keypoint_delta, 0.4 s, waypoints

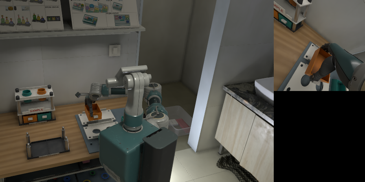R -230 948 1482, -1 100 1, -38 -1 93, 96, tips 16 -15 121, 21 111 121, 4 110 124, -13 109 121, -28 103 103. Base. Camera 1092, 4 47 88, 100 -7 0

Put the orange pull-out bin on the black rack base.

R427487431499498502501501493t496515502i500491503m500492501r501492502l500500500 B500500500
